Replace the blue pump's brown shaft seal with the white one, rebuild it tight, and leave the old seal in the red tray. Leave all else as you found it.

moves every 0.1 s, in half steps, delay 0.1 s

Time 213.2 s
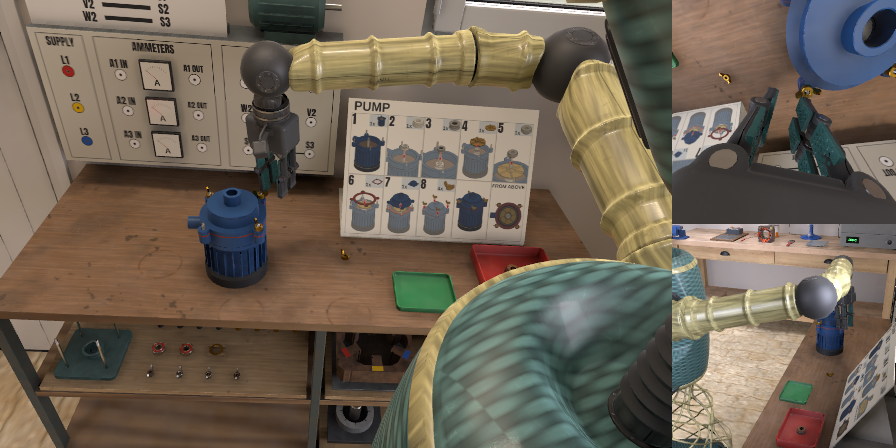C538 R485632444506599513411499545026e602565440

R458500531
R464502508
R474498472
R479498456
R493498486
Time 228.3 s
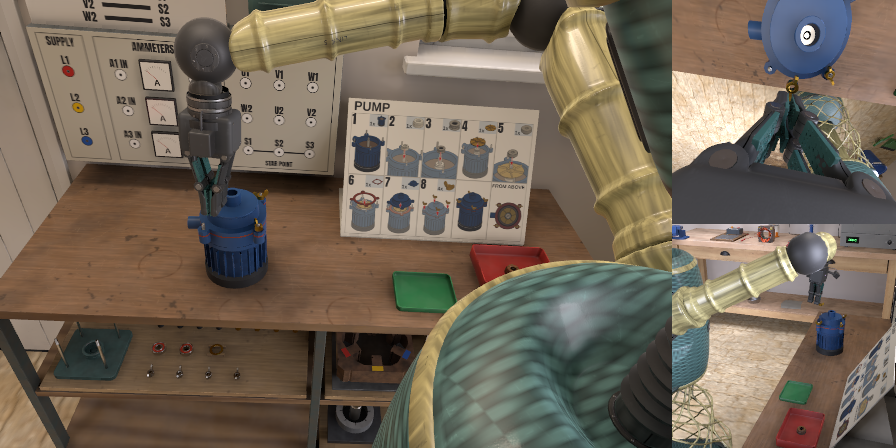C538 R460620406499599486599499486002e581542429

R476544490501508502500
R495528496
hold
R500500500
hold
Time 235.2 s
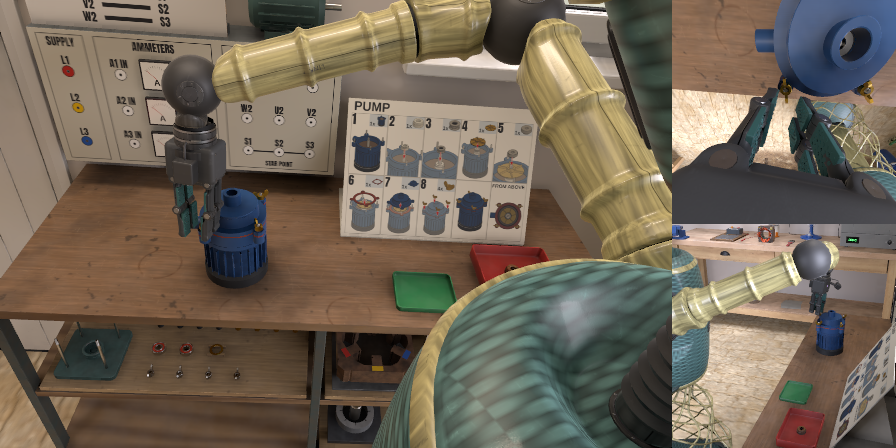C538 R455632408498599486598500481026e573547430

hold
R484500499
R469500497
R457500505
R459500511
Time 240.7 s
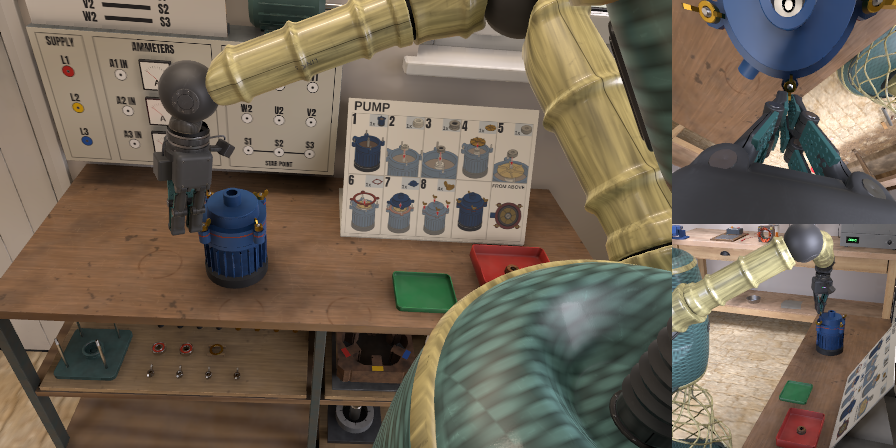C538 R449634411488599492551499414003e569536422

R498498504502500499520
hold
hold
hold
R502496499
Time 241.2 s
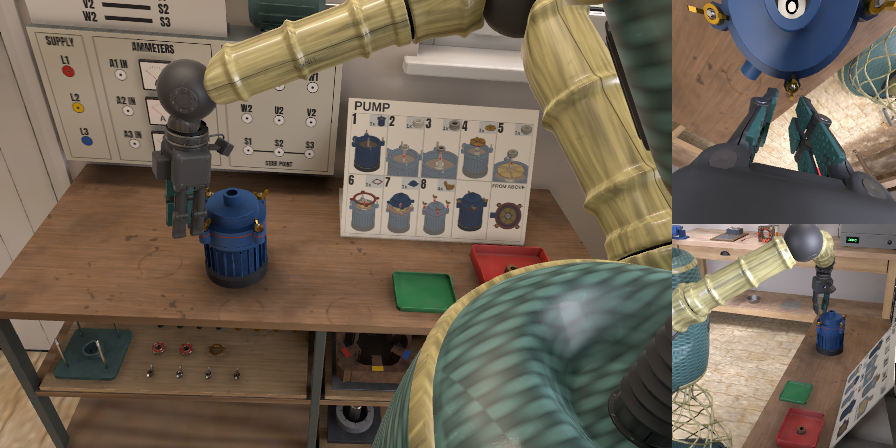C538 R448634411489599493551500414026e568536422

R499478498
R502456499500500500534e513488498
R513430498
R528412498502500499500
R554410497502500496500
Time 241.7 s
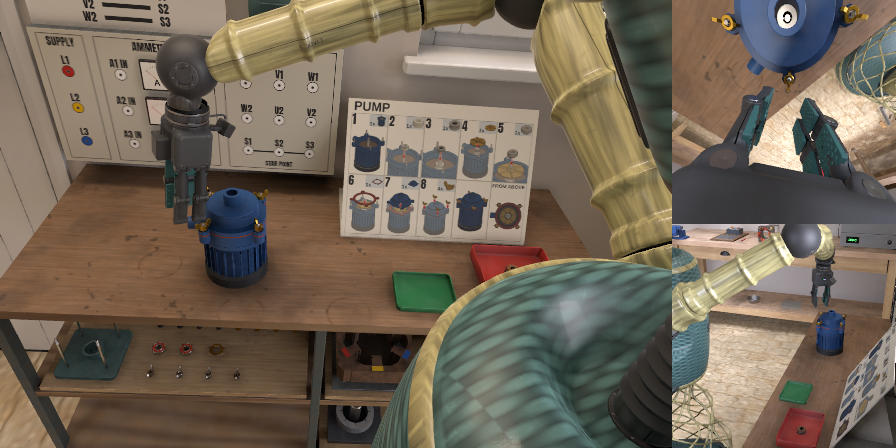C538 R450622411489599493551500414050e571533421

R579416494504500492500
R596430495503500491500
R603442495503500491500
R605452494505500489500
R600460494505500489500e581472483
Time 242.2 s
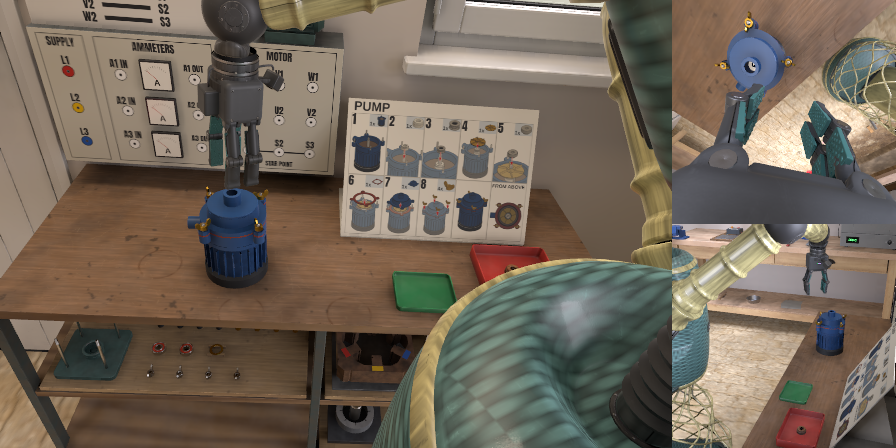C538 R474603410494600497551501414060e592519416

R579470494503500491500e563484489
R552478498
R523490499501500494500
R506498498
hold
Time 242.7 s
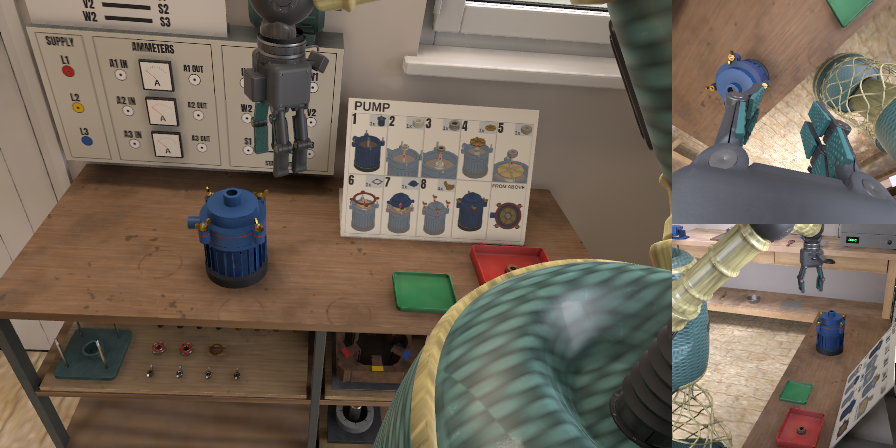C538 R489596409500600500551501414060e607514413

hold
hold
hold
hold
hold
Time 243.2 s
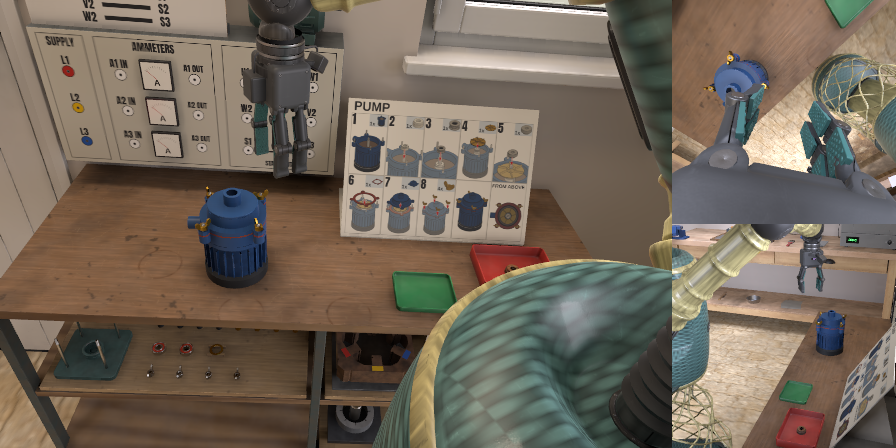C538 R489596409500600500551500414060e607514413

hold
hold
hold
hold
hold
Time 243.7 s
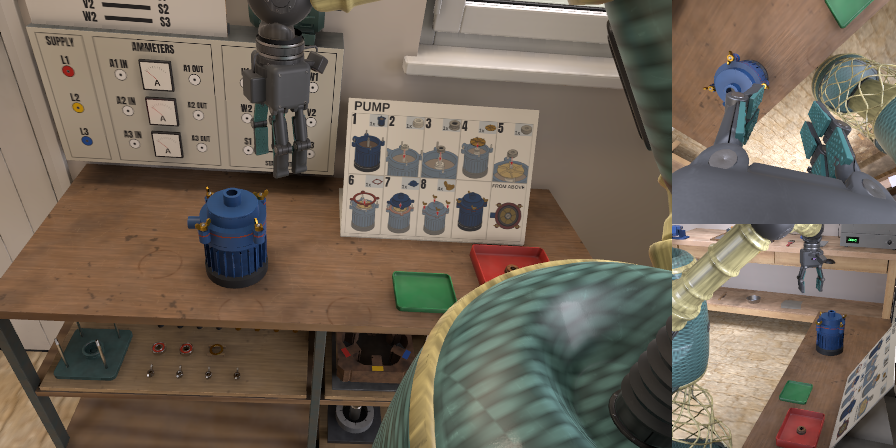C538 R489596409500600500551500414060e607514413

hold
hold
hold
hold
hold
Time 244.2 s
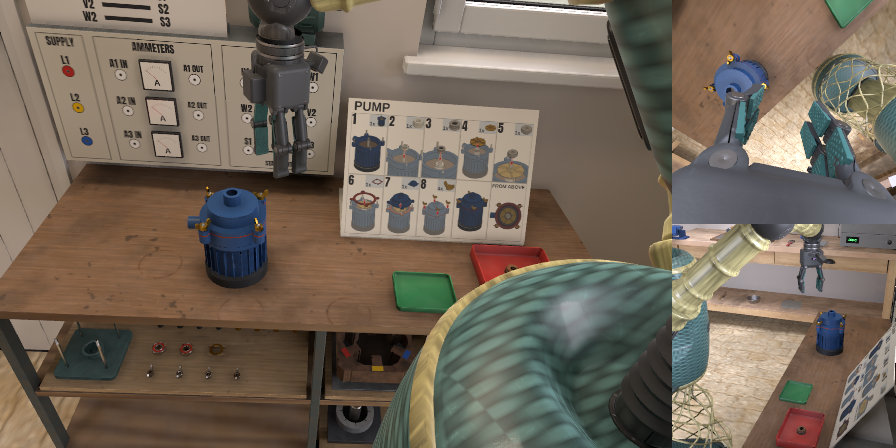C538 R489596409500600500551500414060e607514413

done
